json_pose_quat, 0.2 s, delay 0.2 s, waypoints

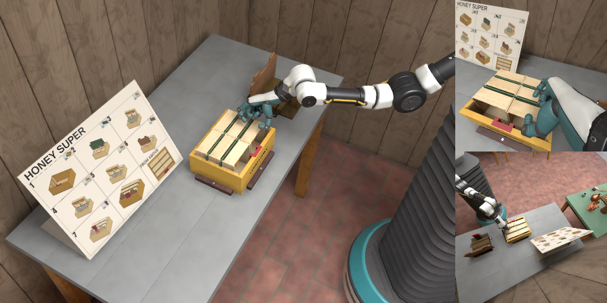R 698 -246 136, 31 39 -87, 80 -60 2, 25, tips 16 19 106, 16 75 108, 7 44 74, -10 40 66, -22 39 60. Base. Camera 898 726 1163, -8 -65 -76, -99 12 0
{"arm": {"position": [0.698, -0.246, 0.136], "rotation": [0.109, -0.862, -0.437, -0.233], "gripper": 0.025, "thumb": [0.016, 0.019, 0.106], "index": [0.016, 0.075, 0.108], "middle": [0.007, 0.044, 0.074], "ring": [-0.010, 0.040, 0.066], "little": [-0.022, 0.039, 0.060]}, "base": [0.000, 0.000, 0.000]}

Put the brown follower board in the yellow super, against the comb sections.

{"arm": {"position": [0.698, -0.246, 0.147], "little": [-0.021, 0.039, 0.060]}}
